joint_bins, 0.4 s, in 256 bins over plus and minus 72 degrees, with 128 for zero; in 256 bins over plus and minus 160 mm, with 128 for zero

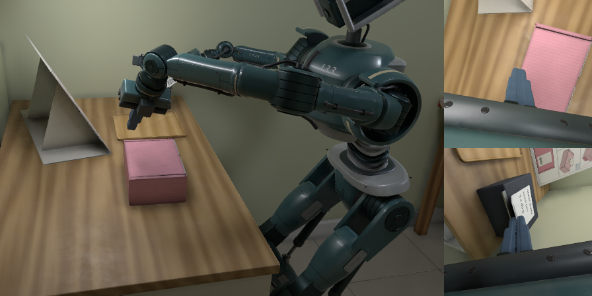R joints 127 127 -119 111 -93 41 -107, 386 -561 900, 86 2 -50, 50 -2 86, 0. L joints 108 21 -105 69 -64 60 -45, 611 31 983, 26 -42 -87, -97 -7 -25, 0. Torso joints 301. Base. Camera 728 1129 1464, -27 -86 -44, -96 27 7

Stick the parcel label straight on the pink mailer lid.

126 131 146 139 128 143 137 0 128 128 128 128 128 128 128 0 127 128 128 128
